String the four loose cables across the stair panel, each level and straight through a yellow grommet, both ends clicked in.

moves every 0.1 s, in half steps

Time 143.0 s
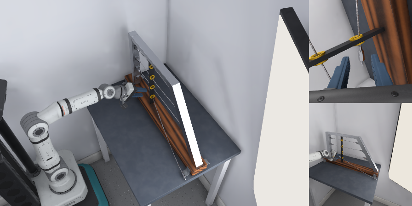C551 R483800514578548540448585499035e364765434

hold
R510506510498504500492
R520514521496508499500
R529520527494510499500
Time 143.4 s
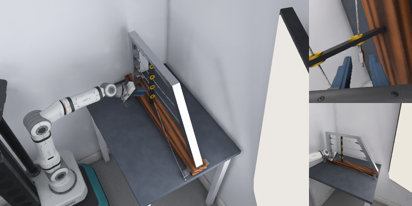C551 R486802516580549536448586499027e367765436

R528518522494508499500
R529516519
R526516514498502500500
R524514511
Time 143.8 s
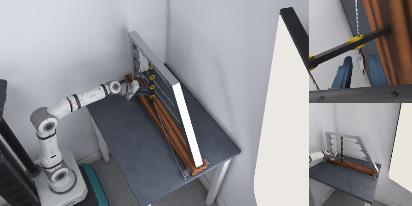C551 R491805520581549532449586498027e373766441

R521514509
R513508505
hold
R500498500
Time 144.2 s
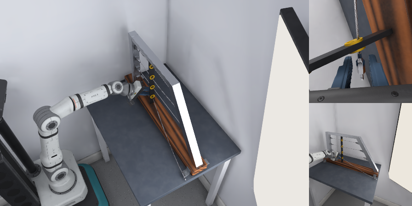C551 R494807521581549532449586498027e375766443

R500498500500500500474
hold
hold
hold
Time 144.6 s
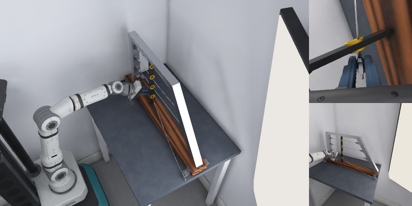C551 R494807521581549532449586498013e375766443

hold
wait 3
R488500516496494499500
R477500532493488496500
R468498544491484496500
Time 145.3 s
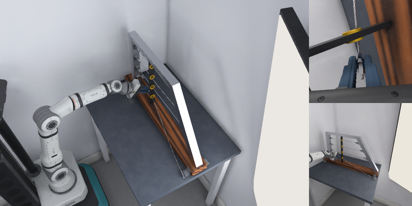C551 R491807525580549535450586493012e375766444

R465500550491484496500
R464500552489482495500
R464502552489482495500
R468500544490484498500
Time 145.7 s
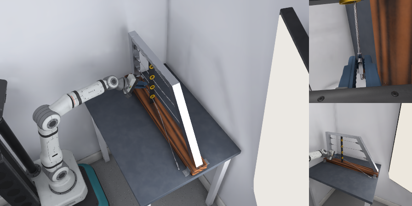C551 R484807535577550540454587480012e375766445

R473500537492486498500
R483500521
R494500509
hold
hold
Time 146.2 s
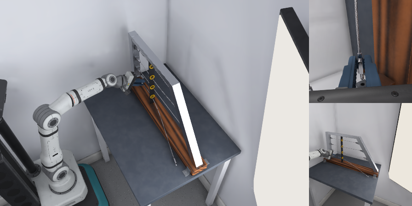C551 R481807539575550542456586476012e375767446

R500498502498500498500
R499498506
R496500507
R496500507
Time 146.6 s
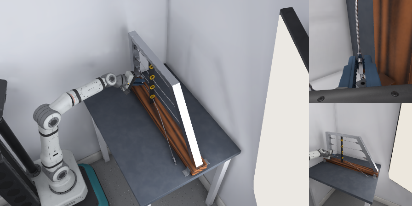C551 R481806540576550542457587475012e375767447

R494500507
R496500509
R494498509
R496498509
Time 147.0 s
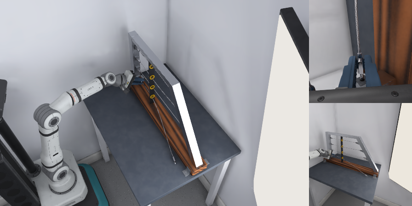C551 R480807542576550542457587475012e375767448

R494498509
R496500509
R498500508
hold
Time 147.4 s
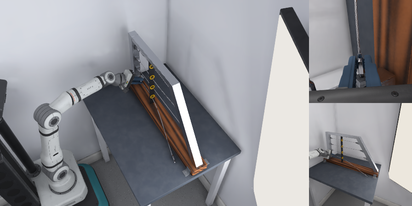C551 R479806543576550542457587475012e375767448

hold
hold
R498500508
R495500513500498500500
R492500519
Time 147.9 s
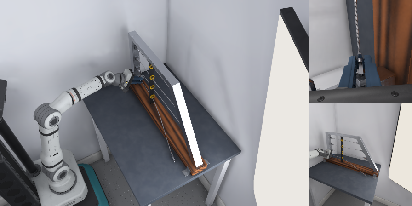C551 R478806543576550542457587475012e375767448

R491500521502498500500
R489500524
R491500521502496500500
R491500523
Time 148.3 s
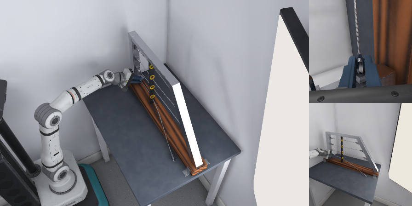C551 R478806545576550541456586475013e375767449

R492500519
R496500509502496498500
R502500502502498498500
R502500500
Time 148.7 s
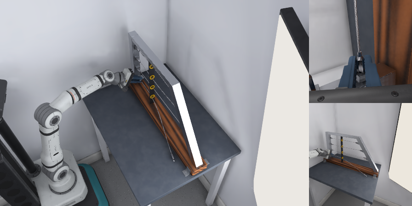C551 R478806545576550542457587475012e375767449

R502500500500500500500
hold
hold
R502500498
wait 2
R502500498500500500510
R502500498500500500506
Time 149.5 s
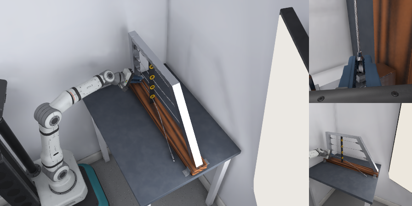C551 R478806545576550542457587475016e375767449

hold
hold
R493494494
R478484487
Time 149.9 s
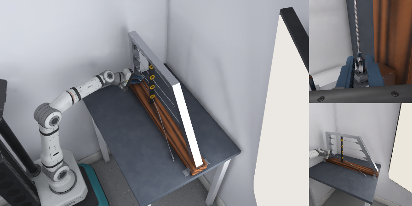C551 R477806544576550542457587475018e375767448

R467476472500500502522
R465474454
R484478433497502505500
R509490412495502511500
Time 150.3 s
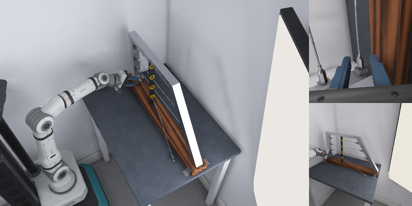C551 R472801534575552541455585474035e369765440

R532504401495502515500
R541508394495502515500
R541508394493502513500
R541506394493502513500
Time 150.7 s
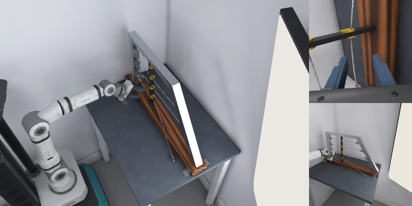C551 R480803512569561538446579472040e365765435

R541506394495502515500
R543508395495502515500
R541508394495502515500
R539508394493504513500
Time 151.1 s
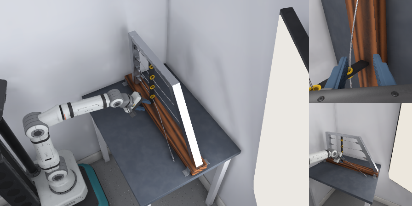C551 R488804491563569535438572470040e366765434

R541506394493504513500
R541506394493502515500
R542506392495502515500
R542508392495502515500
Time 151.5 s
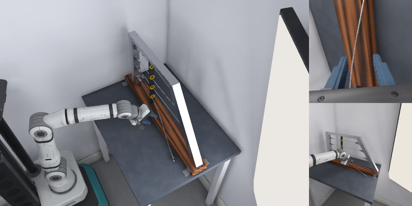C551 R496806469556576532430564468040e371765434

R541508394493504513500
R541508394493504513500
R539506394493502513500
R541506394495502515500
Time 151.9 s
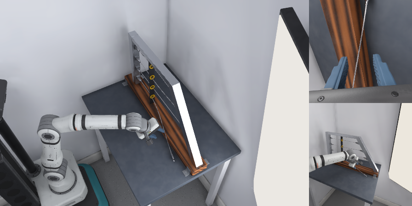C551 R504807447549583527424556466040e382767432

R541508398495502515500
R538508402493502513500
R530504419494502509500
R523502442496502507500
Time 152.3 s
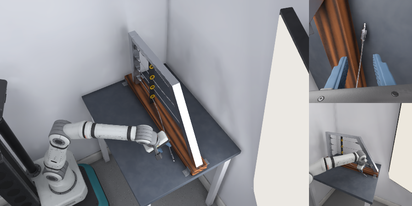C551 R511808429542588524419548466040e395770428

R514502466
R505502485
hold
R500500500
hold
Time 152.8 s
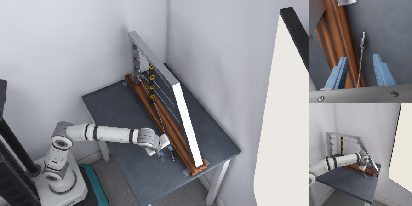C551 R513808426541588523419547466040e398772426

R503508503499504506480
R511522506497506516500
R520538511496510526500
R526548514495512534500
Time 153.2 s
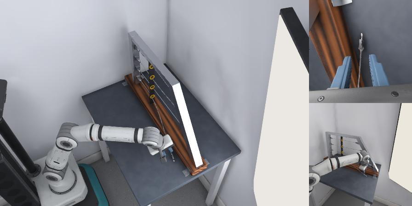C551 R515812427533592521413538468024e405775426

R523548515495512532500
R520548513496508526500
R512542511498506518500
R510540508
